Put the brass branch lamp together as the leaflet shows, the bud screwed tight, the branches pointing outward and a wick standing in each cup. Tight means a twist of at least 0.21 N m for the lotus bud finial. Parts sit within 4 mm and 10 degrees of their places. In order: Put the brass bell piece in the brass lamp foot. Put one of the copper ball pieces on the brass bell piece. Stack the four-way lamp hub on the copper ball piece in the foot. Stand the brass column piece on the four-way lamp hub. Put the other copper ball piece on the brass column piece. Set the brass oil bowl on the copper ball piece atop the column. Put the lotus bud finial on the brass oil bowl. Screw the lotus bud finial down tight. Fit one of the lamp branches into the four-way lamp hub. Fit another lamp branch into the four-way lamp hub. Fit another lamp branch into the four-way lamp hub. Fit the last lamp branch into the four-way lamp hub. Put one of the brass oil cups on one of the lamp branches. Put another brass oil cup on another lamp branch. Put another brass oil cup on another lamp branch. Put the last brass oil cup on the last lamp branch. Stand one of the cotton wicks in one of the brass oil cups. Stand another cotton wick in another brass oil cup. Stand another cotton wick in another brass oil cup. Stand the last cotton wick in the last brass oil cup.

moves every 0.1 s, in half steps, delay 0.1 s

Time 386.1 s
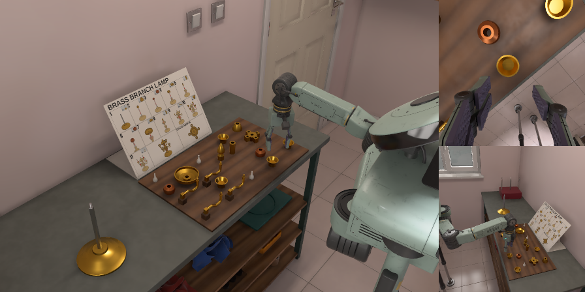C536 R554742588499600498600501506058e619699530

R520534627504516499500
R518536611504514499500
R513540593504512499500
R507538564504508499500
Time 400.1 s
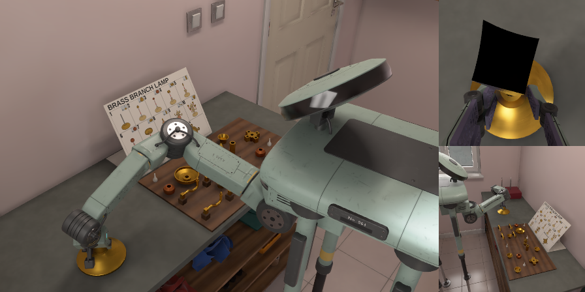C536 R409757471495587550600500510044e466686511

hold
hold
hold
hold
R501488486
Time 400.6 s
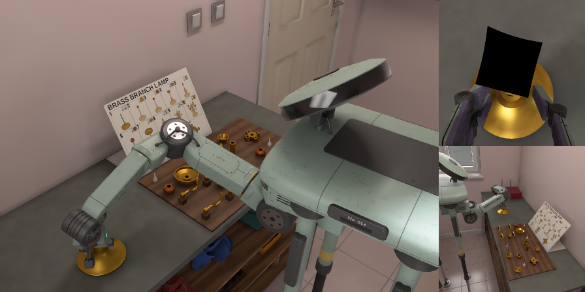C536 R409757471495587550600500510058e466686511

R504476471
R513462453
R523454444498502501500
R551460452494502500500
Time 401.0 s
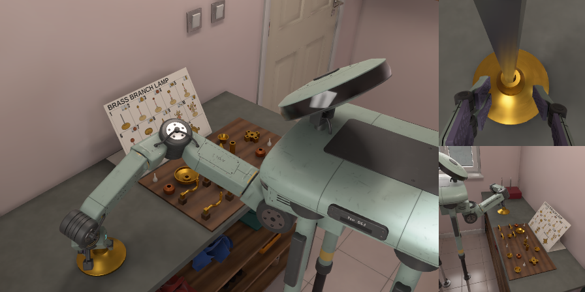C536 R411750463495587549600500510058e465683506

R575470468490504498500
R588484499487506498500
R591496530485506497500
R582500569482508497500
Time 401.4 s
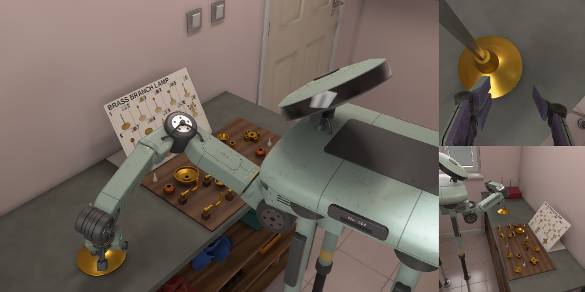C536 R427745459496590543600501507058e472678516

R569502601480510498500
R556504623479510500500
R543502626480508498500
R533502629482508497500
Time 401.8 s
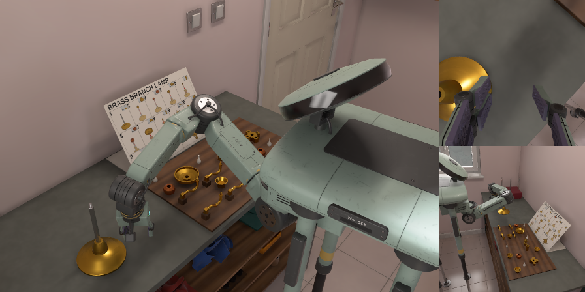C536 R441745482498596529600501501058e495680542

R529502630483506499500
R528502633483506499500
R529502630483508499500
R527504631483508501500
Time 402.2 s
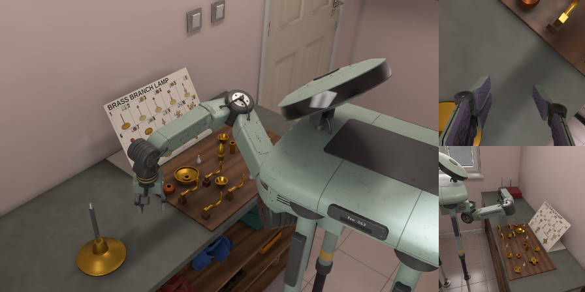C536 R447745510500599515600500496058e521689557

R527508629483506501500
R525514620486506502500
R521520600490506501500
R514526569493504501500
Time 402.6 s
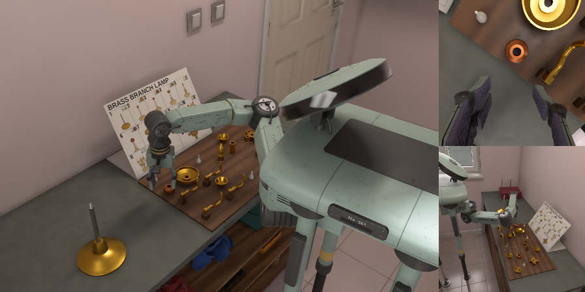C536 R452748537500600503600501491058e539698562

R508526538497502500500
R502516514
hold
R500500500500500500500
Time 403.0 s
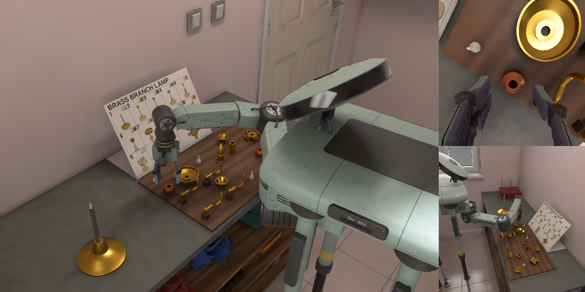C536 R454752544500600500599500490058e541701563

hold
R500502500
R502512499
R503524497
